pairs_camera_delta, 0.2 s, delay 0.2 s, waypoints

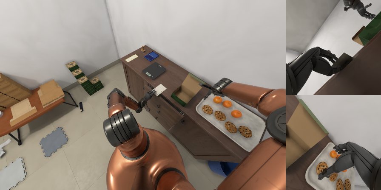R 448 -5 658, 0 53 85, 74 -57 36, 81, tips 13 -10 103, 18 89 104, 3 90 105, -11 90 102. L 107 -24 888, 76 -52 39, -4 56 82, 18, tips 13 -24 104, 20 -55 105, 5 -54 105, -8 -34 55. Camera 1543, 0 -53 -85

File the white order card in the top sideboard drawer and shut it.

R: position x=+0 y=+0 z=+0 | L: position x=+0 y=+0 z=+0 rotation rx=+0.1 ry=-0.1 rz=+0.0 grip=-9 thumb thumb_x=+0 thumb_y=-4 thumb_z=+0 index index_x=+0 index_y=+6 index_z=+0 middle middle_x=+0 middle_y=+5 middle_z=+0 ring ring_x=+0 ring_y=+0 ring_z=+0
